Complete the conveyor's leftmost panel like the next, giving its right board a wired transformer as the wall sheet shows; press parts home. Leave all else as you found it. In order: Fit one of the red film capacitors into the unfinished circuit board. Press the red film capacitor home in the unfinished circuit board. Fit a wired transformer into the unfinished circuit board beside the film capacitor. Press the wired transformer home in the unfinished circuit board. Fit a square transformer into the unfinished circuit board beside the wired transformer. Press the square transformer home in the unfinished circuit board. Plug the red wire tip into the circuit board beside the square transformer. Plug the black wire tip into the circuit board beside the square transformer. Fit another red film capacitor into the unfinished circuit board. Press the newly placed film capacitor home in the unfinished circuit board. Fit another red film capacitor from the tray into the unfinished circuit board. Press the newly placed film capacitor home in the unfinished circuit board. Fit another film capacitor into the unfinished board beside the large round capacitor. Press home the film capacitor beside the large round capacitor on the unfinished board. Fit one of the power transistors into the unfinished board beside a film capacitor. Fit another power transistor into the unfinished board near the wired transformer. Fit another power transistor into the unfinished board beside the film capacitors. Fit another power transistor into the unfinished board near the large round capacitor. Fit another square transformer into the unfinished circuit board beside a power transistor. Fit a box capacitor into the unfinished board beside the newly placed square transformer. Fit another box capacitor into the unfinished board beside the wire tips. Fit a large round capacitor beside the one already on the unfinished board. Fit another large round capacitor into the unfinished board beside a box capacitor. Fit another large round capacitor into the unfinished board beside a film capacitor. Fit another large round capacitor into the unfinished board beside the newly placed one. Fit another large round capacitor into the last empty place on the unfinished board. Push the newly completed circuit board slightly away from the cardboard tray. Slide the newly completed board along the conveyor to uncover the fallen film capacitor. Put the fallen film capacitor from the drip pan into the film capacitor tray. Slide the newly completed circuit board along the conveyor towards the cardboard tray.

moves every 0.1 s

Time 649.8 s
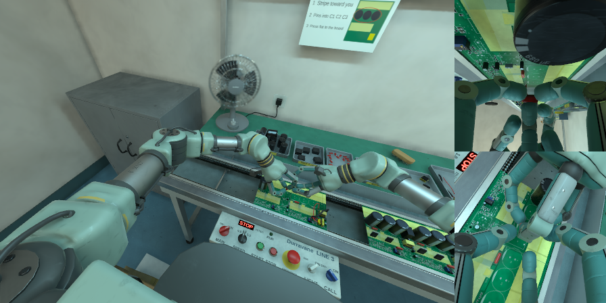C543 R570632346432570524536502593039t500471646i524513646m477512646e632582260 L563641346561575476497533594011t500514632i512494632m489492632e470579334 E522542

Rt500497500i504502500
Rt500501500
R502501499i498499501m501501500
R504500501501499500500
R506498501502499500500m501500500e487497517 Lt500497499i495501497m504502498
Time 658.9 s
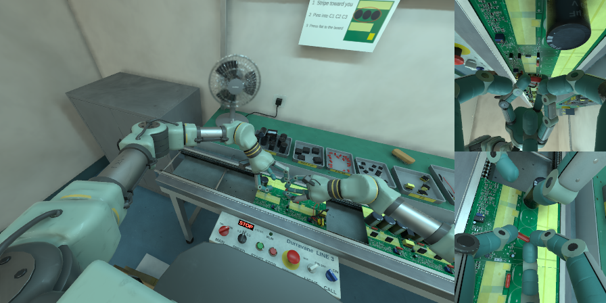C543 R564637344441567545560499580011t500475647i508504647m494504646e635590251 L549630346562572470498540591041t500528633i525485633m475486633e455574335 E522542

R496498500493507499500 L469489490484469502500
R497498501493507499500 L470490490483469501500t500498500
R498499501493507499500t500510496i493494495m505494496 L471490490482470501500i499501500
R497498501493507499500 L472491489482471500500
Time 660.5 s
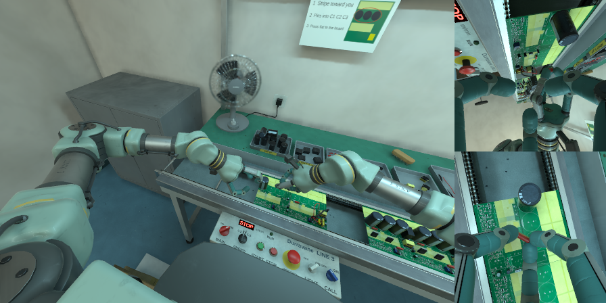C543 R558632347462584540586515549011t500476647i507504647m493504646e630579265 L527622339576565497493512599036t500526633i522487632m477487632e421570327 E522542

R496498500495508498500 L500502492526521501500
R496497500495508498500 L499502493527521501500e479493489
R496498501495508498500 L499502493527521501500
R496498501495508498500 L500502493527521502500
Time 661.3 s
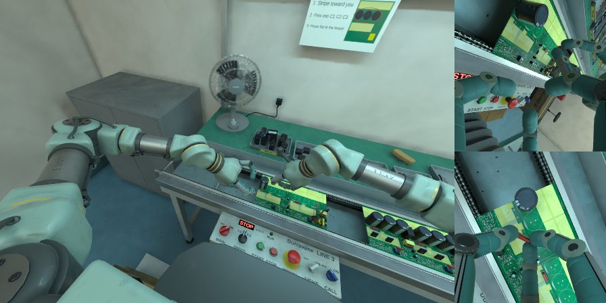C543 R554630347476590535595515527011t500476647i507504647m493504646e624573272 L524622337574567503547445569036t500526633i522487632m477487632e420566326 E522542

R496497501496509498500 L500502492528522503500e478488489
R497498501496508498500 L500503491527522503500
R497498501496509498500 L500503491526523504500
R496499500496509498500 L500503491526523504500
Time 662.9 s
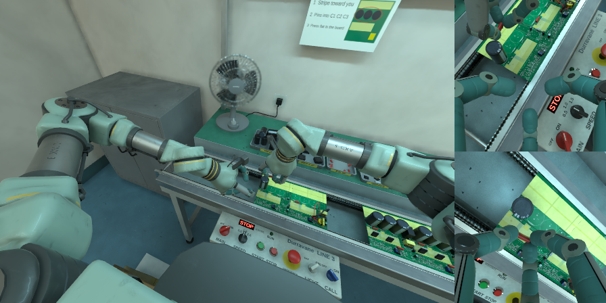C543 R547625350503597524598503479011t500476646i508504647m493504646e607562286 L520621334570570515546472416036t500526633i522487632m477487632e421555328 E522542

R499499499499506498500 L500503494517515505500e474500486
Le475498486
hold
hold
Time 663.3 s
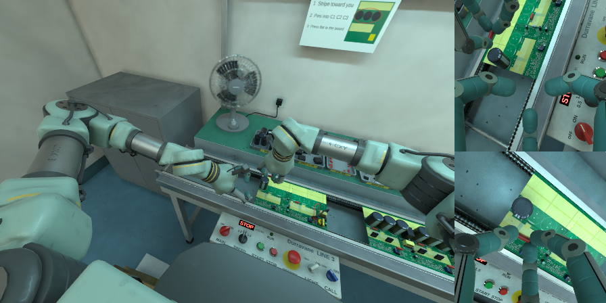C543 R547625350506597523596500474011t500476646i508504647m493504646e605562287 L520622333569570516536486408036t500526633i522487632m477487632e421556328 E522542

hold
R500502499499503499500 L501504496509509503500e474498486
R498503500498506498500 L500503495518517505500e473499485
R497507500499507498500 L499503494524522507500e473500485
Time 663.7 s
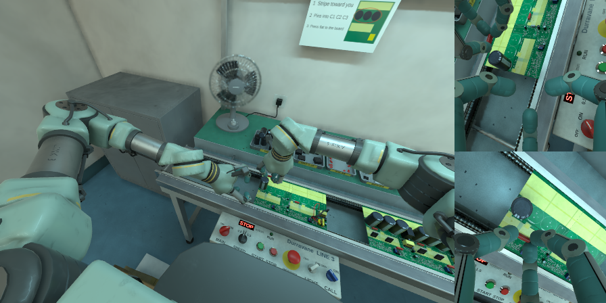C543 R546625350508597522596499471011t500476646i508504647m493504646e603561288 L519622333569570517527497404036t500526633i522487632m477487632e420556327 E522542

R498511500499505499500 L499503493525523508500e473498485
R500514499e463502515 L500503494525523509500e473499484
R501515499i494493495m506495496e464506514 L500502494525523509500e472501483
R502514499e465508513 L500502494525523509500e470503484
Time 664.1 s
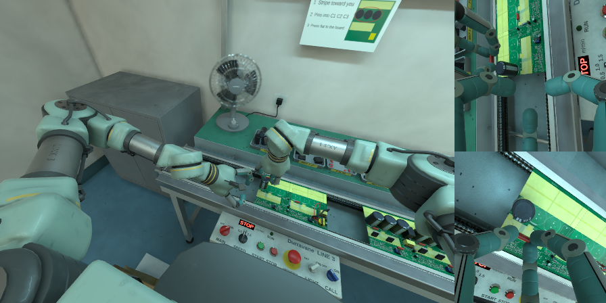C543 R546628350510597520594498466011t500476646i508504647m493504646e601562289 L518621332568571520498529404036t500526633i522487632m477487632e421556327 E522542

R501513498 L499503494525523509500e468503482
R501511498 L499503494525523509500e470503482
R501509499 L499503494525523509500e471502482
R502507499 L500502494524524510500e469501482
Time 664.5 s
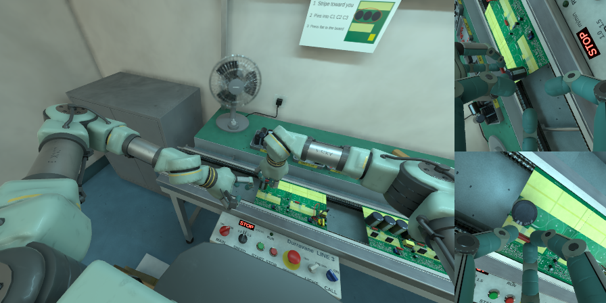C543 R546633350509597520594498466011t500476646i508504647m493504646e601566289 L517622331567571523468556423036t500526633i522487632m477487632e420558327 E522542

R502507498 L500503495523523510500e469501482
R502507498 L500502495520519508500e469501481
R502508498 L500503495515514507500e470501482
L502502496509509504500e470499482
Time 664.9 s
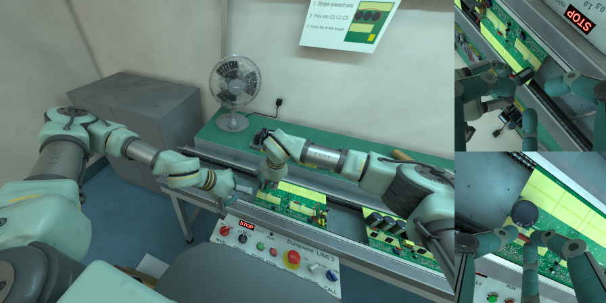C543 R546635350509597520594498466011t500476646i508504647m493504646e600568289 L516622330566571525446568450036t500526633i522487632m477487632e420559327 E522542

L503503497e470500482
L503501498501501501500e470501481
Le468501481
L502503497
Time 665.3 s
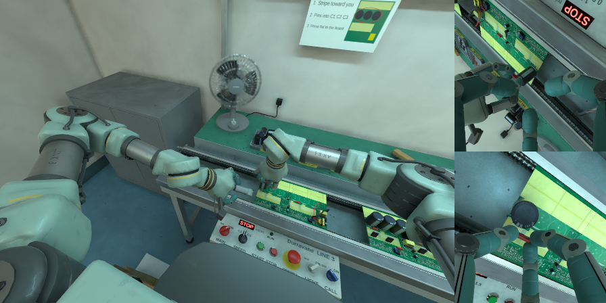C543 R546635350509597520594498466011t500476646i508504647m493504646e600568289 L516621330566571526443569455036t500526633i522487632m477487632e420559327 E522542

hold
hold
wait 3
R501501497i494494496
hold
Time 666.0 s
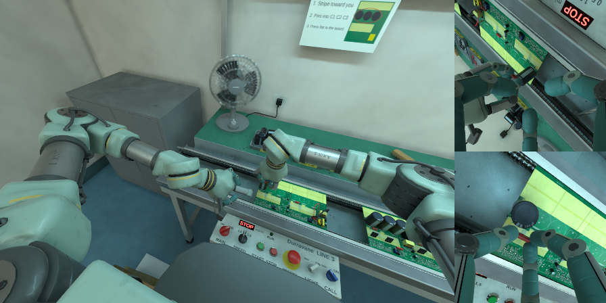C543 R546635350509597520594498467011t500476646i508504647m493504646e600568289 L516622330566571526443569454036t500526633i522487632m477487632e419560327 E522542

R502501498
hold
hold
R512495485497500503500 L512510485490500506500
R522490472493500506500 L522517474481499510500
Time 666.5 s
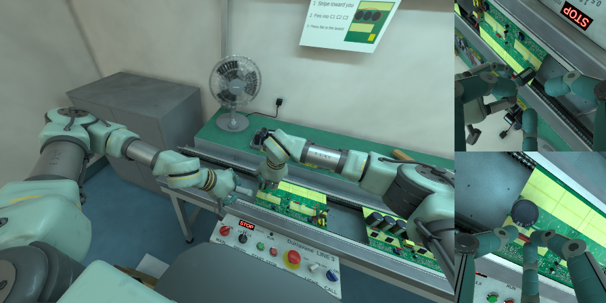C543 R547635349509598520594498467011t500476646i508504647m493504646e602568288 L517623329565573524443567452036t500526633i522487632m477487632e421560327 E522542

R531488464490500509500 L532523466477499512500
R532494464489500510500 L535526467479498512500
R523510474t500511495i492493495m508493495 L536528469483499510500
R512526484496500503500t500511496i494494496m506494496 L535529472486499508500e519511505
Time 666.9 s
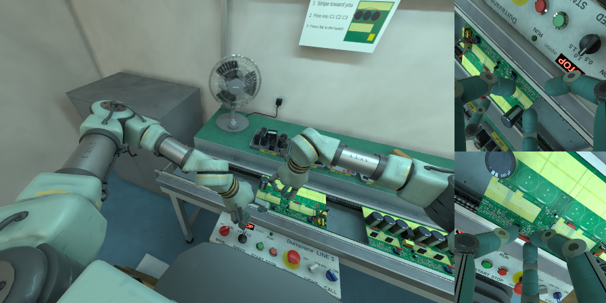C543 R556632337498600508594505466011t500476646i508504647m493504646e615567280 L528631317553584504436543436036t500526633i522487632m477487632e441560335 E522542

R503536494t500510496 L536530473487499507500
R502536498t500509497 L535529474488499506500
R501529500 L531524477490499506500
R502521499 L524518482493500504500
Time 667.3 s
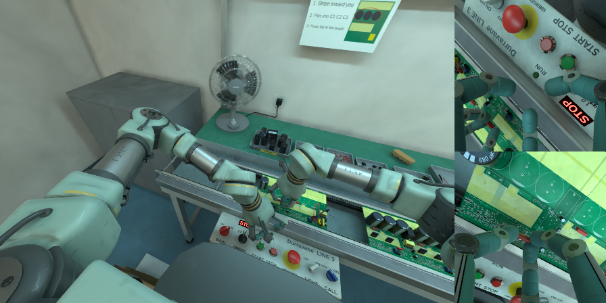C543 R557644335498600507594504466011t500476646i508504647m493504646e615575279 L540641308547588491435527430036t500526633i522487632m477487632e460567337 E522542

R501512498 L514511489496500503500
hold
L501502498
hold
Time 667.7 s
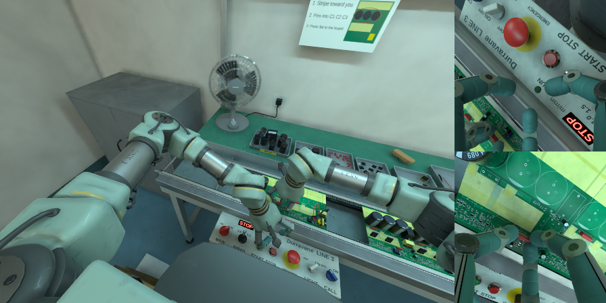C543 R557647335498600507594504466011t500476647i508504647m493504646e614577279 L543644305545589488434523428036t500526633i522487632m477487632e464569337 E522542

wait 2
R502501499
hold
R502501500
hold
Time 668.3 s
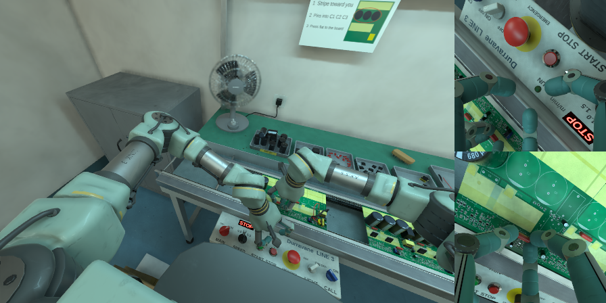C543 R557647336498600507594504466011t500476647i508504647m493504646e614577279 L543644305545589488434523429036t500526633i522487632m477487632e464568337 E522542

hold
hold
R500504497497502500500
R498506495495503500500
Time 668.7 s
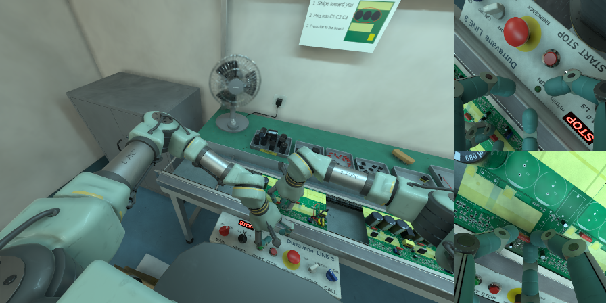C543 R557648336498600505594504465011t500476647i508504647m493504646e614577279 L543644305545589488434523429036t500526633i522487632m477487632e464568337 E522542

R498507495
R499505497498501500500
R501504498
hold
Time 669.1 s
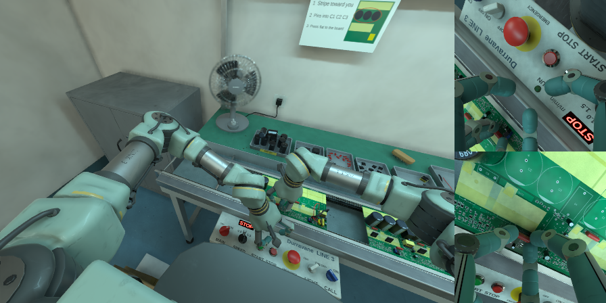C543 R556649335498600502593502463011t500476647i508504647m493504646e612577280 L543644305545589488434523429036t500526633i522487632m477487632e464568337 E522542

hold
R502502498
hold
R502502499
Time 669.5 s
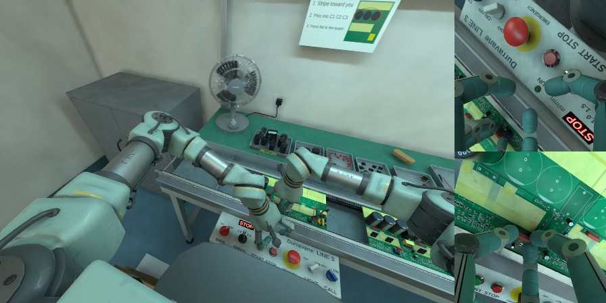C543 R556649335498600502593503463011t500476647i508504647m493504646e613577280 L543644305545589488434523429036t500526633i522487632m477487632e464568337 E522542

R501502499
hold
hold
R500501498
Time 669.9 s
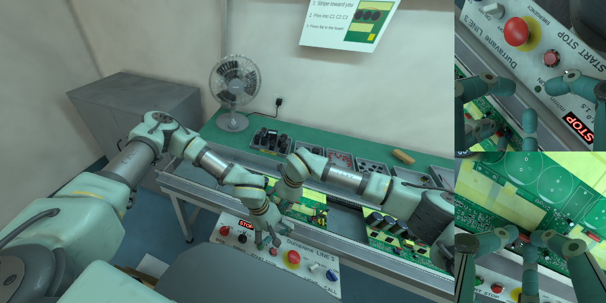C543 R556649335498600502593502463011t500476647i508504647m493504646e612577280 L543644305545589488434523429036t500526633i522487632m477487632e464568337 E522542

hold
R501501498
hold
hold
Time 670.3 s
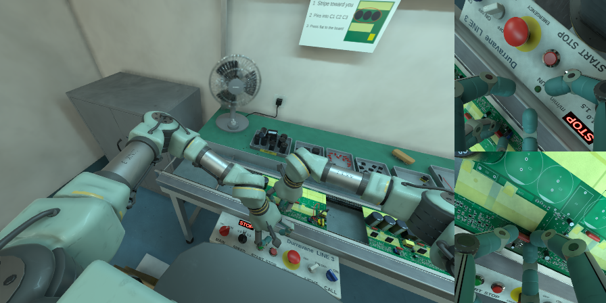C543 R556649335498600502593502464011t500476647i508504647m493504646e612577280 L543644305545589488434523429036t500526633i522487632m477487632e464568337 E522542

R502502499
hold
hold
hold
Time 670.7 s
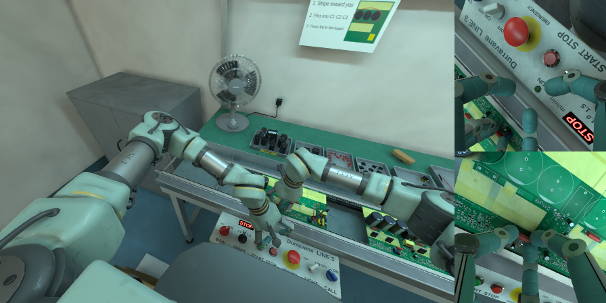C543 R556649335498600502593502463011t500476647i508504647m493504646e612577280 L543644305545589488434523429036t500526633i522487632m477487632e464568337 E522542

hold
hold
R500502498
hold
hold
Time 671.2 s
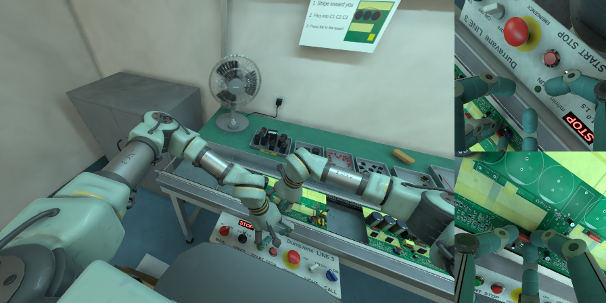C543 R556649335498600502593502463011t500476647i508504647m493504646e612578280 L543644305545589488434523429036t500526633i522487632m477487632e464568337 E522542

hold
hold
Rt500507497i496496497m504496497
Rt500503499i498499499m501499499
Rt500499500i501500500m499500500
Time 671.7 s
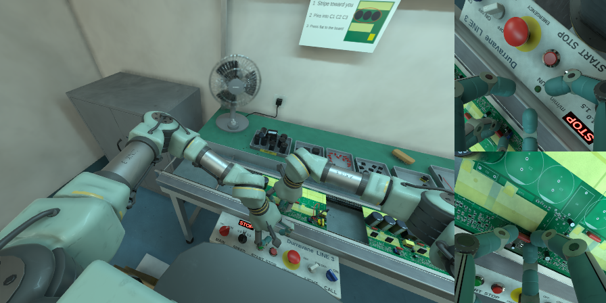C543 R556649335498600502593502463012t500476647i508504647m493504646e612578280 L543644305545589488434523429036t500526633i522487632m477487632e464568337 E522542

Rt500498500i502501500m498501500
Rt500496500i503501500m497501500
R501501499t500496500i504502500m496502500
Rt500492500i514508500m486508500
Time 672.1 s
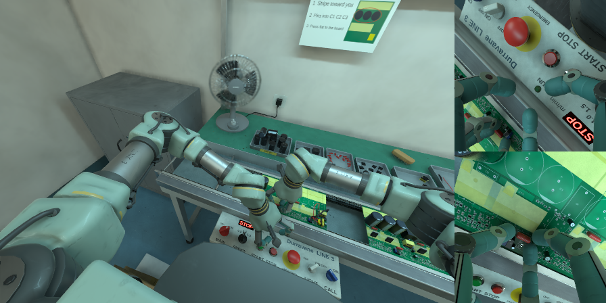C543 R556649335498600502593502463019t500471647i511506647m490506647e612578280 L543644305545589488434523429036t500526633i522487632m477487632e464568337 E522542

Rt500496500
Rt500499500
Rt500504500
Rt500506500
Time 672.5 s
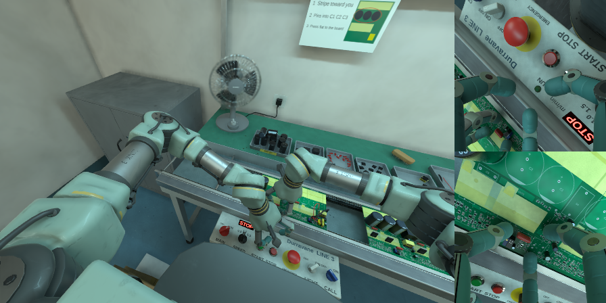C543 R556649335498600502593502463038t500470647i523513647m478513647e612578280 L543644305545589488434523429036t500526633i522487632m477487632e464568337 E522542

hold
hold
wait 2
R502498498
R501494498
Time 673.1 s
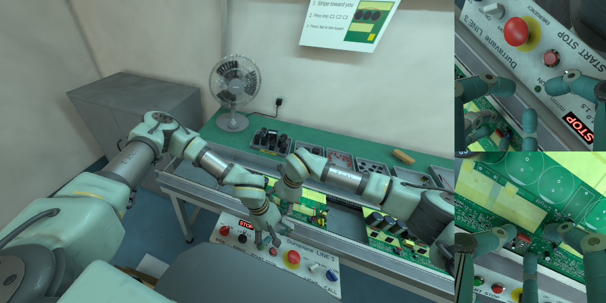C543 R556649335498600502593502464036t500474647i523513647m478513647e612577280 L543644305545589488434523429036t500526633i522487632m477487632e464568337 E522542

R501492499
R500492499t500504500i496498500m504498500
R498495501499500499500t500505500i495498500
R496497502498500499500t500505500i495497500m504498500
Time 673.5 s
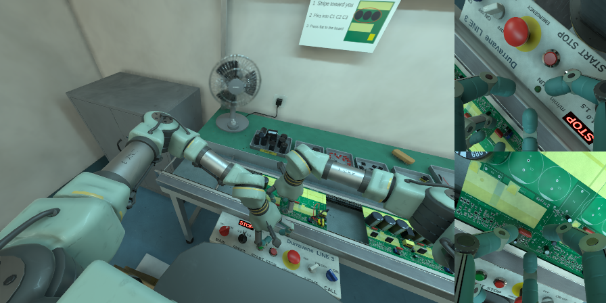C543 R556646335498600502593502463031t500477647i521512647m480512647e612575281 L543644305545589488434523429036t500526633i522487632m477487632e464568337 E522542

R496500502498500499500t500505500i495497500m504497500
Rt500505500i495497500m504497500
Rt500505500i495497500m504497500
Rt500505500i495497500m505498500
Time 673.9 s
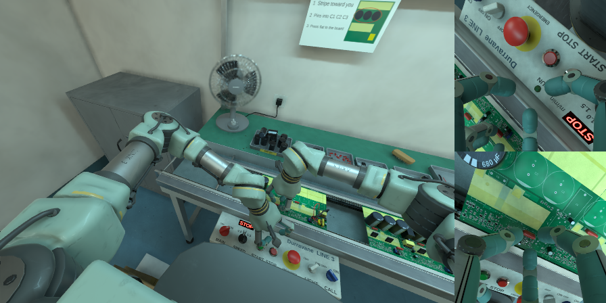C543 R555646336500600500593501463020t500483647i515509647m484509647e610574282 L543644305545589488434523429036t500526633i522487632m477487632e465568337 E522542

Rt500505500i495497500m505498500
Rt500505500i495497500m505498500
Rt500505500i495497500m505497500
Rt500505500i495497500m505497500
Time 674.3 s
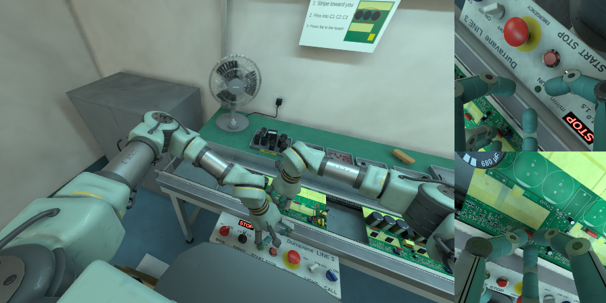C543 R555646336499600500593501463008t500488647i510506647m489507647e610574282 L543644305545589488434523429036t500526633i522487632m477487632e464568337 E522542

Rt500505500i495497500m505497500
Rt500505500i495497500m505497500
R501503498t500502499i498499499m502499499
R501505498t500505498i493496496m506496497
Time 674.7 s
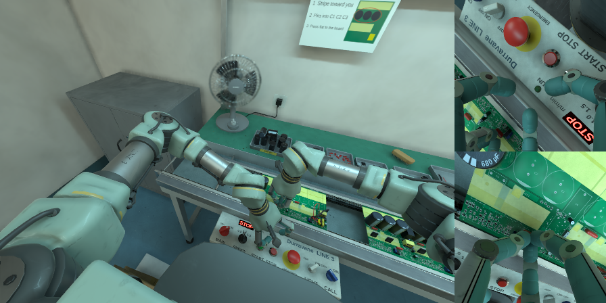C543 R554646336499600500593501463000t500492648i507504648m493504648e610575282 L543644305545589488434523429036t500526633i522487632m477487632e464568337 E522542

R501506498t500506497m506496496
R501506499i493496496m506496497
R501505499t500505498
R502505498t500511494i485491490m514492491e473502515
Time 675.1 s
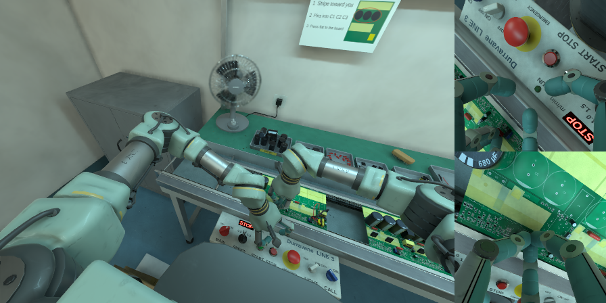C543 R554647336499600500593501463000t500493647i506504647m493504647e610575282 L543644305545589488434523429036t500526633i522487632m477487632e464568337 E522542

R502505498t500526483i468481472m531482473e473502515
Rt500537469i457475449m542476451e473502515
Rt500538466i457475445m542475447
hold
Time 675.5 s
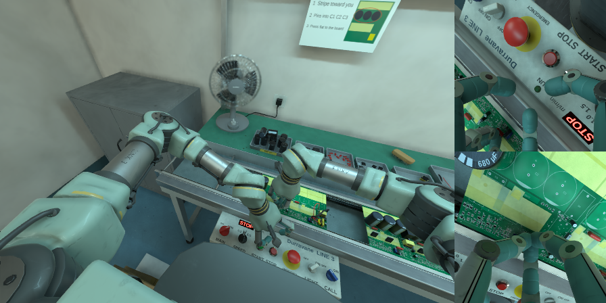C543 R554647336499600500593501463000t500495646i505503647m495504646e610576282 L543644306545589488434523429036t500526633i522487632m477487632e465568337 E522542

Rt500536467
Rm541475448
R502503498
R502501498t500536468
R502496498
R502491498
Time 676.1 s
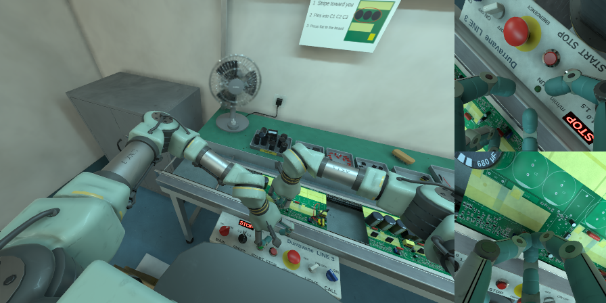C543 R555647336499600500593501463000t500496645i505504647m495504646e610576282 L543644305545589488434523429036t500526633i522487632m477487632e464568337 E522542

R501491498
hold
hold
hold
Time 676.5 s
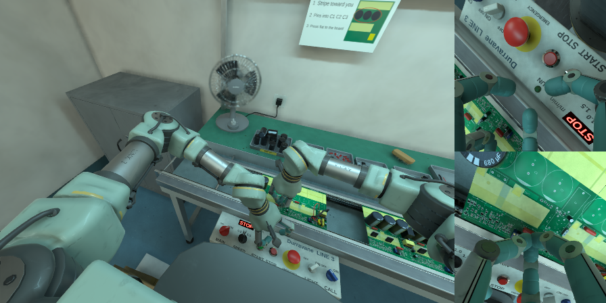C543 R555644335499600500593501463000t500496645i505504647m495504646e611574282 L543643305545589488434523429036t500526633i522487632m477487632e464568337 E522542

R501488499t500535468m541476448 L501479499
R502475499t500531473i461477455m537478457 L500459500499499501500t500505500i504498500m496498500
R502465498t500526479i466480464m533481466 L493452502497492503500t500509504i511493508m489494508
R504466494t500522482i469483469m529483471 L484464505493483507500t500516512i518489514m482490514
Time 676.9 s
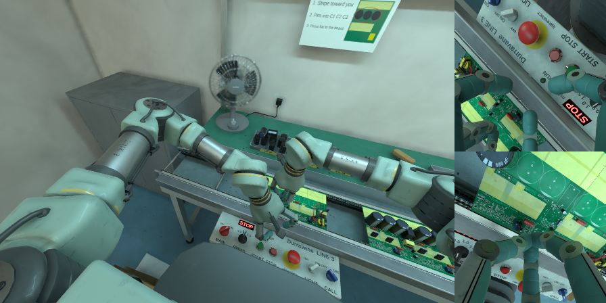C543 R555635335499600501593501463000t500495645i505504647m495504646e612569283 L542630306544589488438520424049t500532635i528484636m471483636e463560338 E522542

R509470489t500511489i480489481m519490482 L476476509490475510500t500524513i523487513m478487513
R514474484499501500500t500489498i504503496m495503497 L472483512489471511500t500529509i524486507m476486507
R518479480499502500500t500473501i522513501m478513502 L470487512490469512500t500529503i524486502m476486502
R520481477499503500500t500473503i524515503m476515504 L471488511490469512500t500529500i524486500m476486500
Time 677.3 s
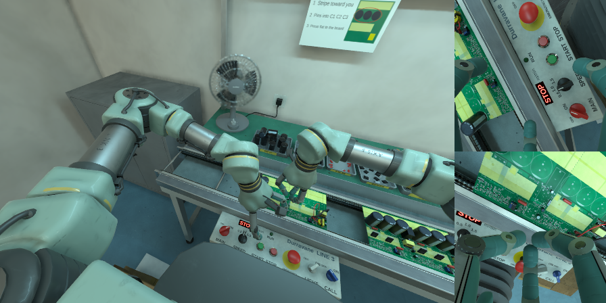C543 R559625330500600500592500462020t500479645i514509645m486509645e618562279 L531623311535593491469502405115t500565647i557467647m443467647e455553337 E522542

R522483475500503500500i520512504m480512504e500488501 L471488511491469511500t500521500i518490500m482490500
R522483474500503500500t500493501m491505501 L471488512492468511500i510494499
R522484474500503500500t500499500i503501500 L470488512493468511500
R521483475t500501500 L471487512493467511500
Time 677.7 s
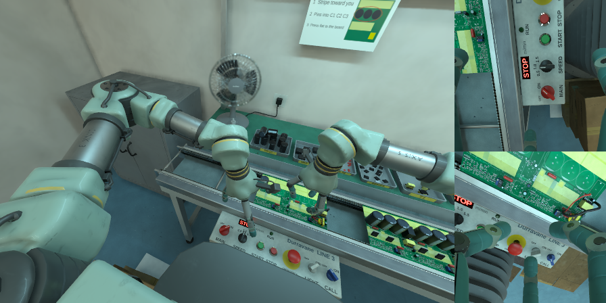C543 R567617321500600501591500458050t500467646i528517647m472517647e627558272 L519617316526596493510490401142t500582647i571459647m429459647e447548336 E522542

R522483476499502500500t500502500i499499499m500499499 L471488512494467510500e444489485
R522484476499503500500 L471488512495467510500e445490484
R522483475m501499500 L471487512496467510500
R522484475500503500500 L471488512497467510500
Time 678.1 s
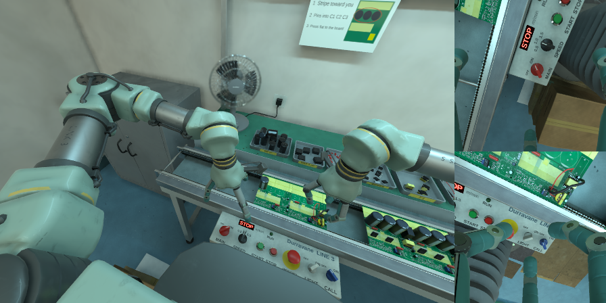C543 R573612313500600500590500456048t500468646i527516646m472516646e635555263 L508614320518598495547488413142t500582647i571459646m429459647e439543334 E522542

R522484475 L471488512498467510500
R522483476500503500500t500501500i499499500m501499500 L471488512498467510500
R521483476 L471487512499467509500
R521484476499503501500 L472488512500467508500
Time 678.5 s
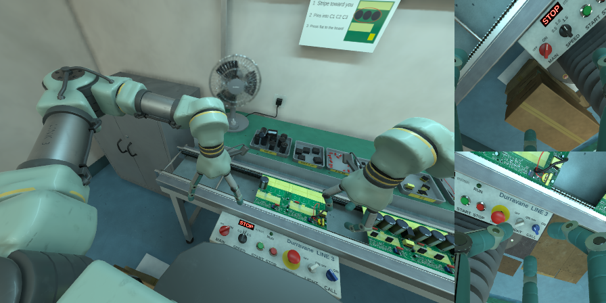C543 R582605303500600501588500453046t500469646i527515646m473515647e642551254 L495608326506600498583494445142t500582647i571459646m429459647e432540331 E522542

R518487480 L477490510501472507500
R515491484499502500500 L484492507501479506500
R509495491500501500500 L492495504501488504500
hold
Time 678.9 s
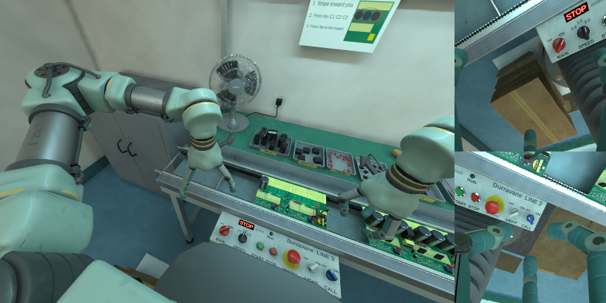C543 R586601298500600500587500451045t500469646i526515646m473515647e646548246 L489606328500600500594500467142t500582647i571459646m429459647e428537329 E522542

hold
hold
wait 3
R502501500
L504500500
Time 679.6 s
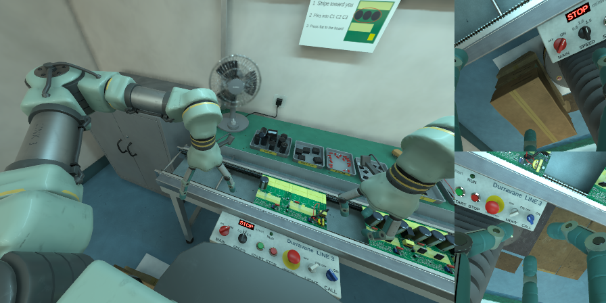C543 R586601298500600500587500451045t500469646i526515646m473515647e646548246 L488606329500600500595500468142t500582647i571459646m429459647e427537329 E522542

hold
hold
hold
hold
